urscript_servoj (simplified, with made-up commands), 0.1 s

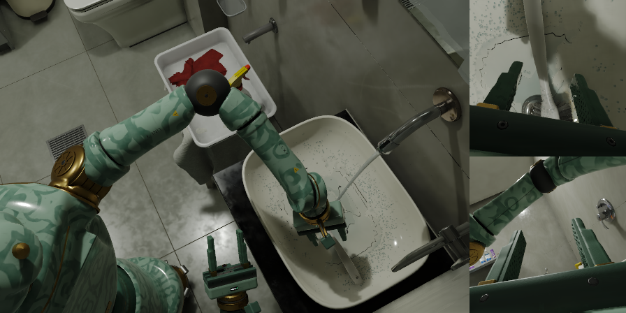R joints 51 -11 -56 63 -47 73 -107, 410 227 236, -32 75 58, 79 55 -27, 55. L joints -48 135 34 90 118 -41 -26, 626 333 104, 37 -13 -92, -87 -39 -29, 58. Torso joints 228. Camera 581 25 1206, -20 37 -91, 94 32 -8
right: servoj([0.8838, -0.1963, -0.9740, 1.1028, -0.8247, 1.2826, -1.8703])
right: rq_move(127)
left: servoj([-0.8459, 2.3511, 0.6000, 1.5670, 2.0635, -0.7149, -0.4532])
left: rq_move(121)
set_torso([0.228])

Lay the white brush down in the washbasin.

left: servoj([-0.7498, 2.3156, 0.6210, 1.6188, 2.1456, -0.8174, -0.4733])
left: rq_move(114)
